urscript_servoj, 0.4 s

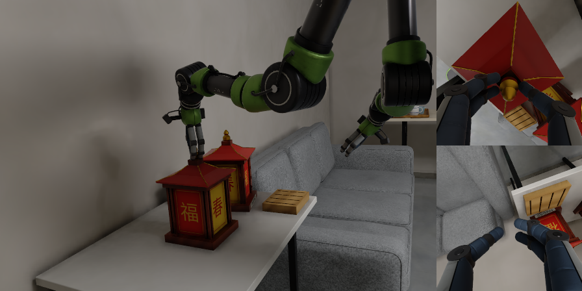R joints 80 -28 111 23 -40 -152, 248 -486 978, 65 -2 -76, 20 97 15, 16, tips 0 -17 145, 12 16 147, -12 16 147. L joints -23 24 77 16 -65 156, 621 -34 1064, 0 0 -100, 71 -70 0, 28, tips 0 23 146, 12 -22 147, -12 -22 147. Torso joints 841. Base. Camera 36 901 1299, 46 -86 -19, -89 -46 -8
servoj([1.3899, -0.4814, 1.9426, 0.3964, -0.7055, -2.6536]) # right
rq_move(223) # right
set_thumb([0.000, -0.017, 0.145]) # right
set_index([0.012, 0.016, 0.147]) # right
set_middle([-0.012, 0.016, 0.147]) # right
servoj([-0.3950, 0.4229, 1.3486, 0.2718, -1.1288, 2.7199]) # left
rq_move(199) # left
set_thumb([0.000, 0.023, 0.146]) # left
set_index([0.012, -0.022, 0.147]) # left
set_middle([-0.012, -0.022, 0.147]) # left
set_torso([0.841])
set_base([0.000, 0.000, 0.0000])

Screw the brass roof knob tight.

servoj([-0.4158, 0.4110, 1.3666, 0.1463, -1.0889, 2.9197]) # left
rq_move(198) # left
set_middle([-0.012, -0.022, 0.148]) # left
